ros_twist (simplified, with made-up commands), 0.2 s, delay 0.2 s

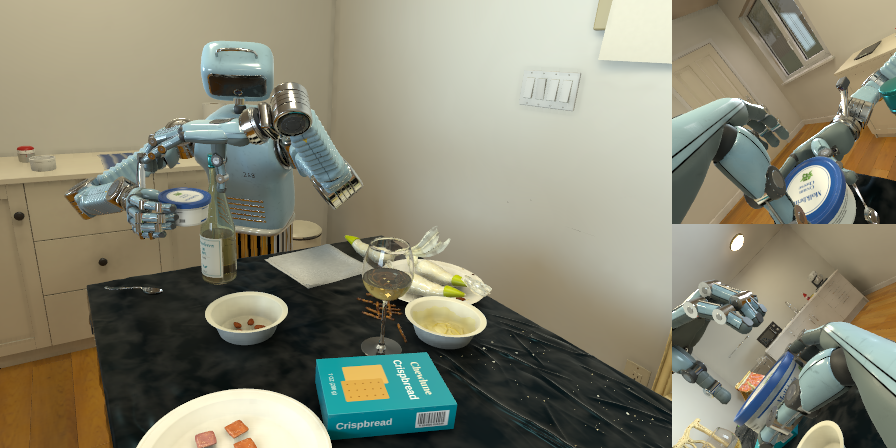R 603 106 221, -21 98 1, 97 21 10, 85, tips 15 43 129, 25 149 129, 6 140 127, -11 140 123, -28 144 107. L 606 133 289, -4 -27 -96, -13 96 -26, 108, tips 17 -24 127, 25 -155 127, 6 -155 127, -11 -157 122, -28 -156 103. Camera 1392 630 513, -91 -24 -33, -27 96 4

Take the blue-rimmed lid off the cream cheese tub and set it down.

right_twist: {linear: {x: -0.005, y: -0.010, z: 0.001}, angular: {x: -0.07, y: -0.03, z: 0.03}}
right_gripper: {position: 0.070}
right_thumb: {thumb_x: 0.000, thumb_y: 0.000, thumb_z: 0.000}
right_index: {index_x: 0.000, index_y: 0.000, index_z: 0.000}
right_middle: {middle_x: 0.000, middle_y: 0.000, middle_z: 0.000}
right_ring: {ring_x: 0.000, ring_y: 0.020, ring_z: 0.000}
right_little: {little_x: 0.000, little_y: 0.000, little_z: 0.000}
left_twist: {linear: {x: -0.007, y: -0.021, z: -0.011}, angular: {x: -0.06, y: -0.01, z: -0.36}}
left_gripper: {position: 0.108}
left_thumb: {thumb_x: 0.000, thumb_y: 0.000, thumb_z: 0.000}
left_index: {index_x: 0.000, index_y: 0.000, index_z: 0.000}
left_middle: {middle_x: 0.000, middle_y: 0.000, middle_z: 0.000}
left_ring: {ring_x: 0.000, ring_y: 0.000, ring_z: 0.000}
left_little: {little_x: 0.000, little_y: 0.000, little_z: 0.000}
